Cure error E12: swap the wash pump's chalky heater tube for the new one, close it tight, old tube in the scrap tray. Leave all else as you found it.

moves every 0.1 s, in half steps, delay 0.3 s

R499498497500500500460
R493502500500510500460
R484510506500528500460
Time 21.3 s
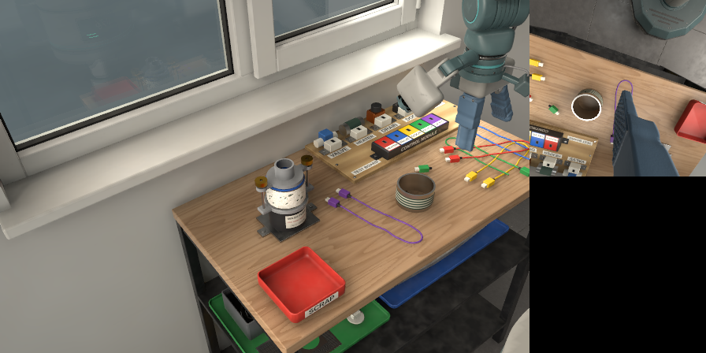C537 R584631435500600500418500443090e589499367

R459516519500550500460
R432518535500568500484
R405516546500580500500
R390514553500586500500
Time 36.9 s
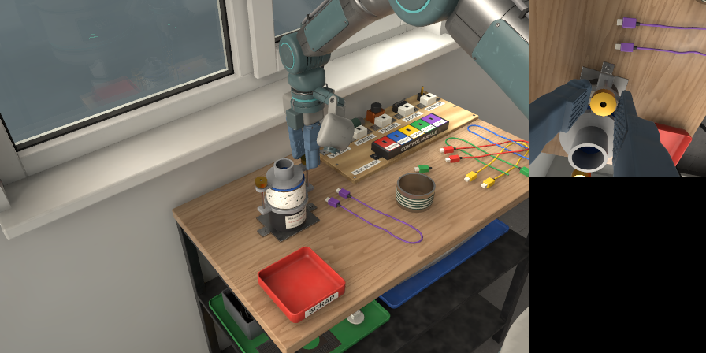C537 R515658465502600495536495407030e550541397

R484498504500622500500
R487498506502622499500
R489498509502622499500
R491498511501620499500
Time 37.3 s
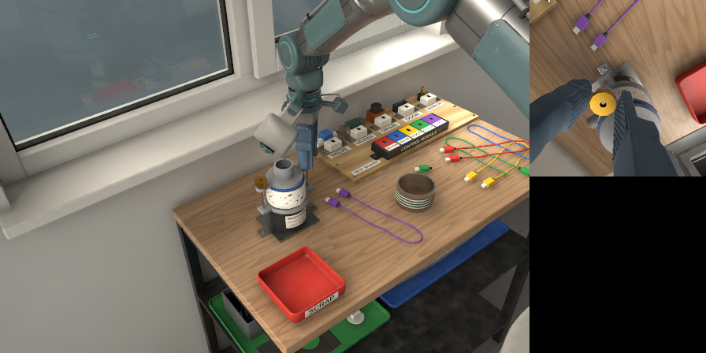C537 R512658465498600495452495412030e550542397

R494498513500620500500
R499498513500622500500
R503496515500622498500
R505496514502622498500
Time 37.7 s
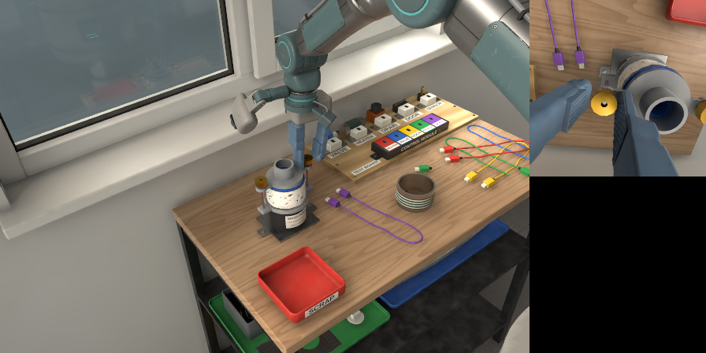C537 R510658468496600499402496479030e550542397

R507498513501622498500
R511498508502622499500
R513498507499620498500
R515496504498620499500
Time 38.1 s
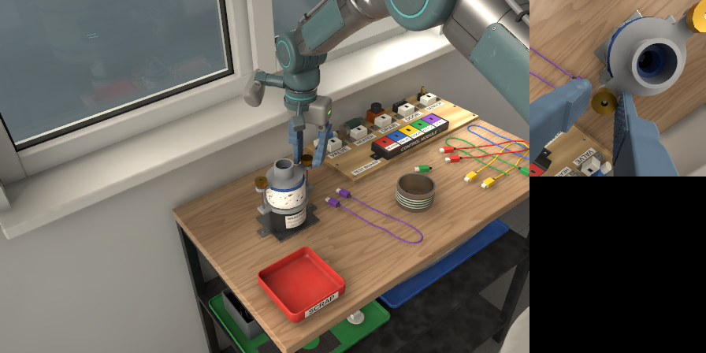C537 R511658471497600502421496561030e550543397

R517498502496618498500
R513496497500600498500
R510496496502576498500
R503496494502542498500
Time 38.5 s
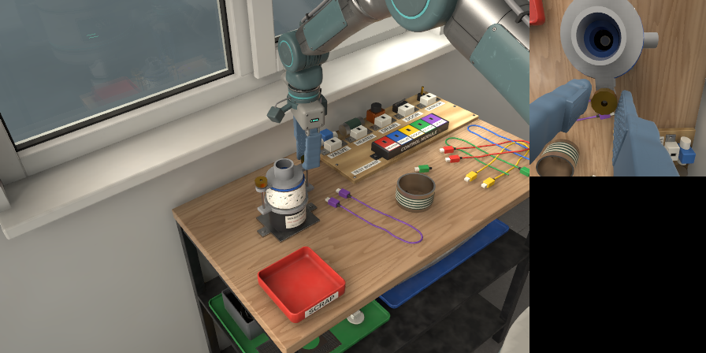C537 R514658472499600502494498600030e551544398

R502498493500516500470
hold
hold
hold
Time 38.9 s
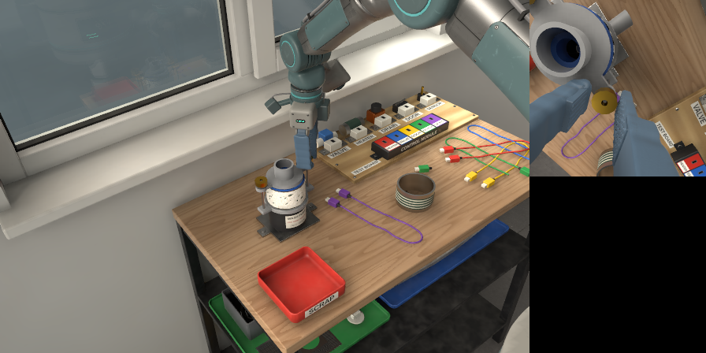C537 R515658472501600503530497595030e551543397

hold
hold
hold
hold
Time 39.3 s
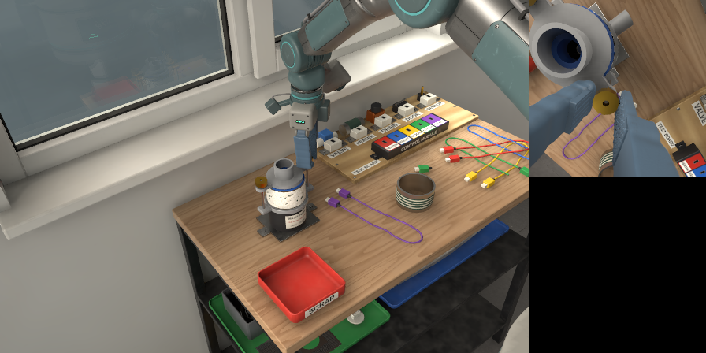C537 R515658472501600503530497595025e551542397

R499498498500500500510
R499498498500500500505
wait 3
R501496496
hold
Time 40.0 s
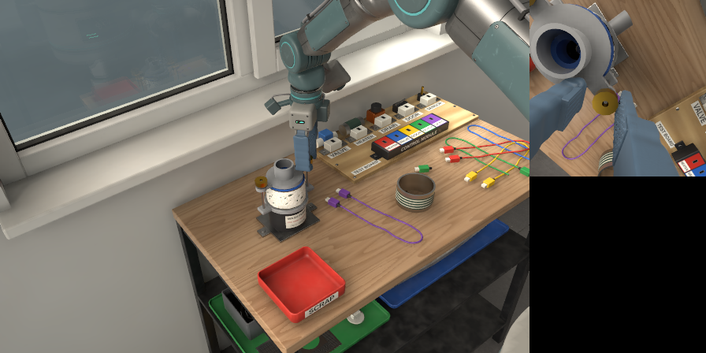C537 R515658472501600503530497595031e551543397

R501498497
hold
hold
R501498496500500500470
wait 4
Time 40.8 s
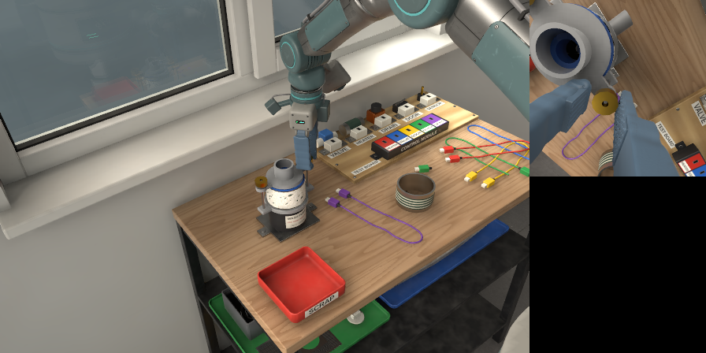C537 R515659472501600503530497595027e551543397

hold
R497498499498474501500
R493498498498444501500
R491498496500412500500
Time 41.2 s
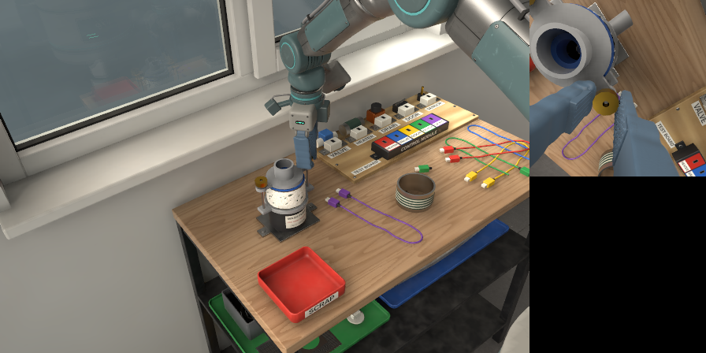C537 R515659472501600504530496595025e551542397

R487498496500392500500
R488498492500380500500
R488498489500378502500
R491498487499378502500
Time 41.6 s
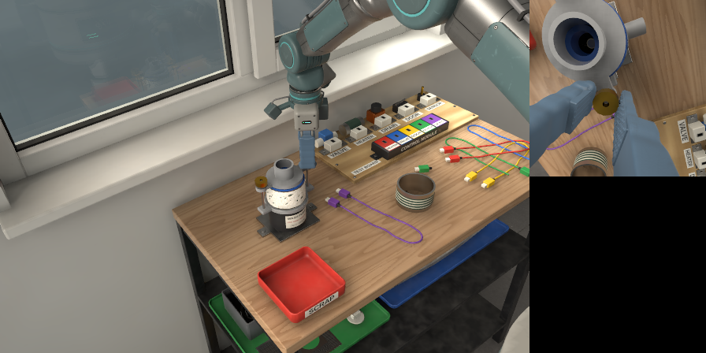C537 R514659472500600503485497599025e550543397

R494498485499378502500
R496498483498378501500
R500498482498380501500
R503498481498380500500
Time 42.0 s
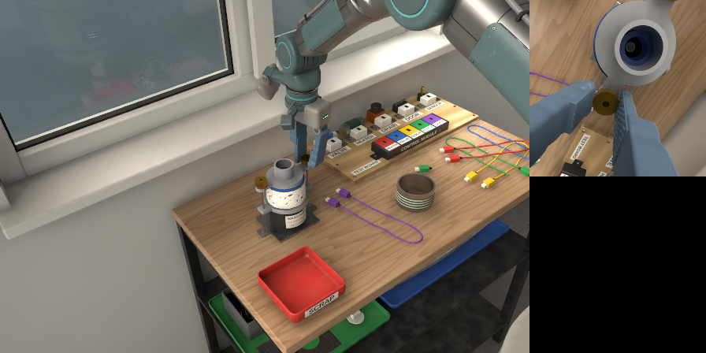C537 R511659471498600502415497553025e550543397

R505498482498380502500
R509498483498378502500
R512498486499378502500
R514498488499378502500
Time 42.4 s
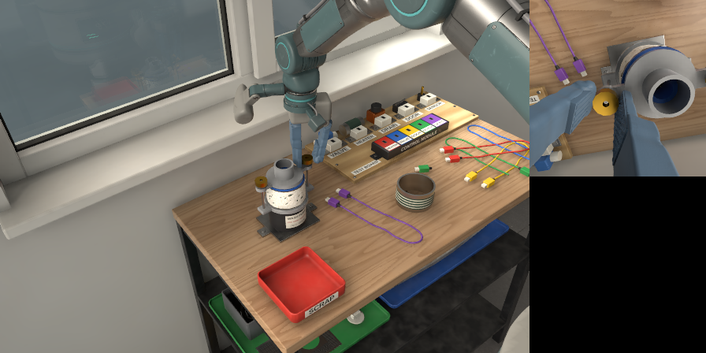C537 R511659468497600500405497469025e550542396

R516498491499380499500
R517498493499380498500
R518498496499380498500
R518498500500378500500
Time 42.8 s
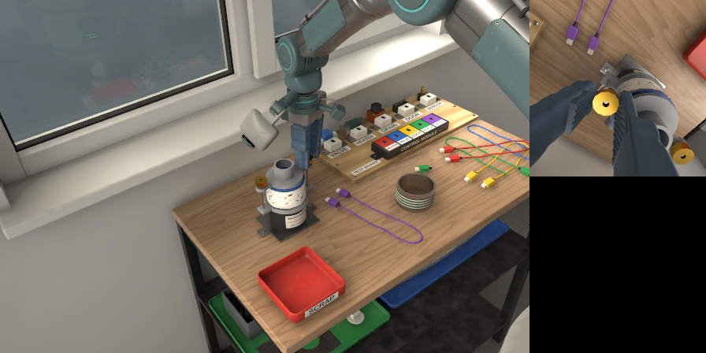C537 R512659466498600498462497408025e550541396

R516498504500378500500
R515498505501380498500
R514498509501380498500
R510498510501378499500
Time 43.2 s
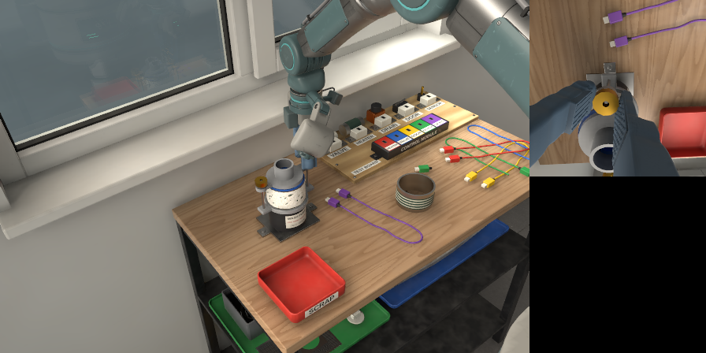C537 R515658466500600497546498411025e551541396

R508498512502382499500
R506498510502400499500
R506498509502424500510
R504498504502458500505
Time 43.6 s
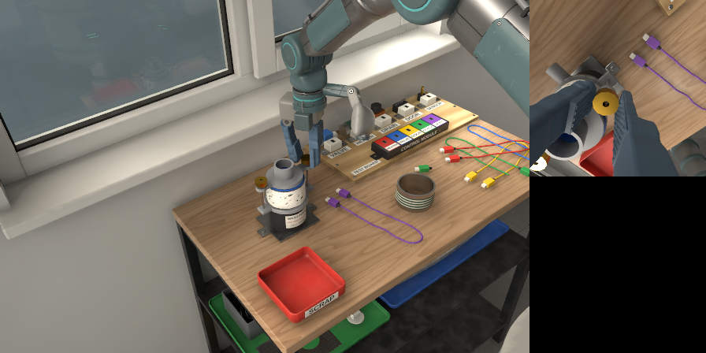C537 R517658468503600499597497477025e551541397

hold
hold
R498496498500504500500
R501496496500526502500
